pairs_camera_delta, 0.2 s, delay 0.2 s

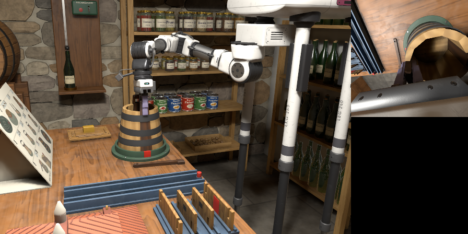R -117 -20 1188, 3 99 15, -34 -13 93, 14. Base. Camera 502, 2 -96 -29

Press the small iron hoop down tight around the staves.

position x=-1 y=+9 z=+4 rotation rx=+0.6 ry=+0.1 rz=-0.1 grip=-1 | base forward=+0 left=+0 turn_left=+0.0
